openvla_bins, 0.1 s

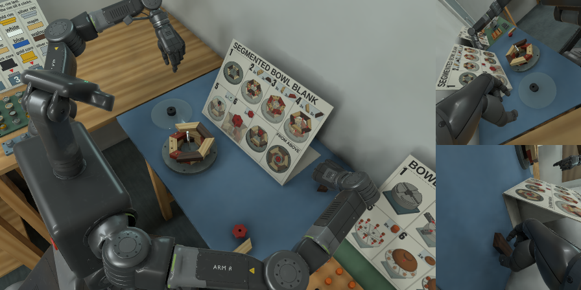R 347 115 1056, 39 20 90, -77 -47 44, 21, tips 15 22 124, 15 72 125, 6 43 74, -10 40 66, -21 39 59. L -169 -285 1194, 0 61 79, -59 -64 49, 22, tips 15 -21 124, 15 -73 125, 7 -44 74, -10 -40 66, -21 -39 59. Base. Camera 931, -1 -61 -79

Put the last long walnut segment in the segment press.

128 128 129 128 128 128 55 128 128 128 128 128 128 128 128 128 128 128 128 128 128 128 128 128 128 128 128 128 57 128 128 128 128 128 128 128 128 128 128 128 128 128 128 128 128 128 128
